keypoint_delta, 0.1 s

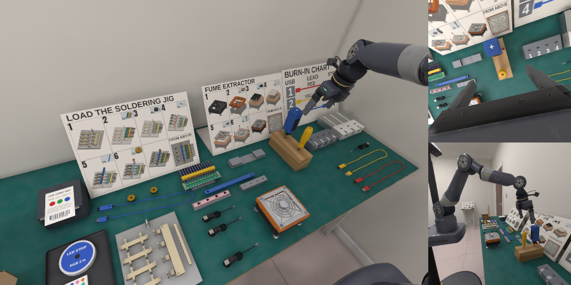R 414 416 657, -11 97 23, 89 0 46, 110. Base. Camera 701, 6 69 73, 100 -8 0

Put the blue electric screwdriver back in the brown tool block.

R504494491497500497505501502 B500500500
